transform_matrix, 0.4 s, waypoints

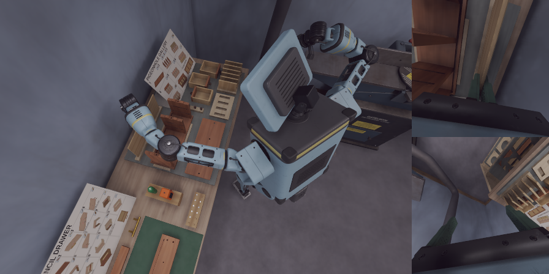R 427 -345 314, 42 1 -91, -1 100 1, 110. L 571 560 176, 2 2 -100, 75 66 3, 6. Base. Camera -71 498 1182, 34 -18 -92, -53 -85 -3
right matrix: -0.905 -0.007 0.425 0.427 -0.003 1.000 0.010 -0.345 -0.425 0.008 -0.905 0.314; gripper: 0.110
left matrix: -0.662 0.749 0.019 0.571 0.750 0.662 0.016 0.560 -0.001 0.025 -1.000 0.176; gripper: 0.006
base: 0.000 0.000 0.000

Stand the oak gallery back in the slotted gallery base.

right matrix: -0.905 -0.007 0.425 0.426 -0.003 1.000 0.010 -0.345 -0.425 0.008 -0.905 0.314
left matrix: -0.663 0.748 0.011 0.565 0.748 0.663 0.016 0.551 0.004 0.019 -1.000 0.206; gripper: 0.000
base: 0.000 0.000 0.001
